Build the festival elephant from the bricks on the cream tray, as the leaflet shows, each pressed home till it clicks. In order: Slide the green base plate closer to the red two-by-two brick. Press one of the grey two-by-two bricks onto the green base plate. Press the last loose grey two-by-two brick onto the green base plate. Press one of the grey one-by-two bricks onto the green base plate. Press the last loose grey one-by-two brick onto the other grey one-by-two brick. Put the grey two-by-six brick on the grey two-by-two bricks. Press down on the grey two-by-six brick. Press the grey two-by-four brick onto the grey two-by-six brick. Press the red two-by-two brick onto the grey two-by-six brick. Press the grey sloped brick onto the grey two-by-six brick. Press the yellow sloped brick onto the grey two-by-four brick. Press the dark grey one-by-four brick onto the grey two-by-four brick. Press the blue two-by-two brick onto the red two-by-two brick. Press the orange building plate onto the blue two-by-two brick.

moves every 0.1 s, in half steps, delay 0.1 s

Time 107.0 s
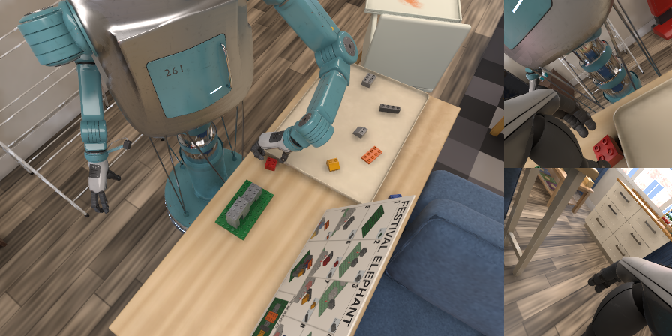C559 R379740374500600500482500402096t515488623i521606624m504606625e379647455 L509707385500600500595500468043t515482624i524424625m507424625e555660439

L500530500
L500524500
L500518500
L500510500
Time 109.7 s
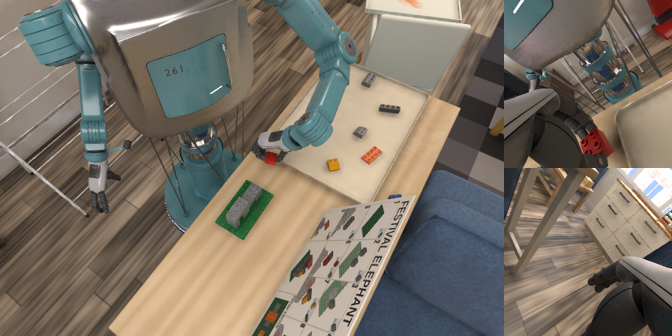C559 R379740374500600500482500402096t515488623i521606624m504606625e379647455 L508705385500600500595500468026t515473624i523432625m507433625e555660439

hold
hold
L489488480500504500500
L477474458500508500500
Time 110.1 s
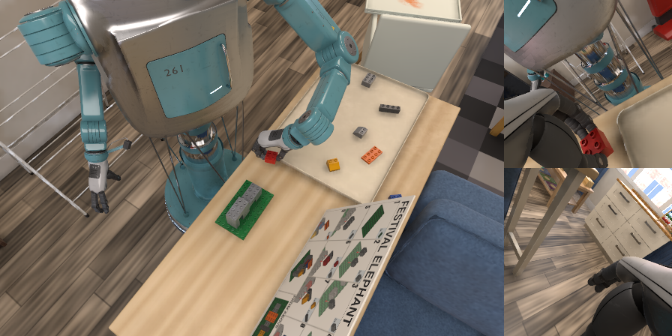C559 R379740374500600500482500402096t515488623i521606624m504606625e379647455 L508704384500600500595500468026t516473624i523432625m507433625e555659439

L462466429502518501500
L452466409502526501500
L445466396502530501500e440462370
L446472401502528501500e443442375
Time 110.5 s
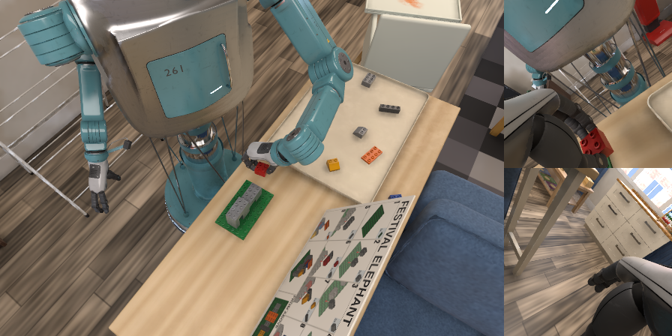C559 R379740374500600500482500402096t515488623i521606624m504606625e379647455 L500697368499600501589501454026t516473624i523432625m507433625e548658421

L458488421500520500500e454444407
L472504446498510499500e467460442
L487510473e485478473
L496508491e500488492
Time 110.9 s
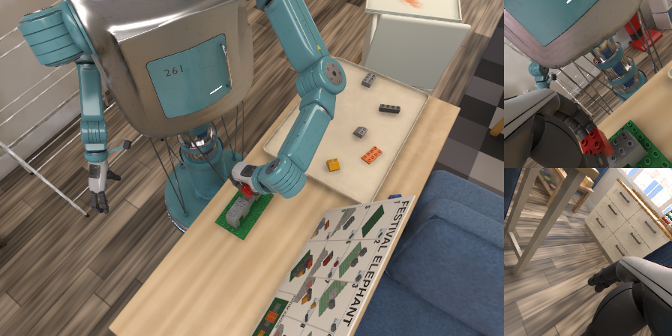C559 R379740374500600500482500402096t515488623i521606624m504606625e379647455 L492695353499600502582502443026t515473624i523432625m507433625e537647400

hold
hold
hold
hold
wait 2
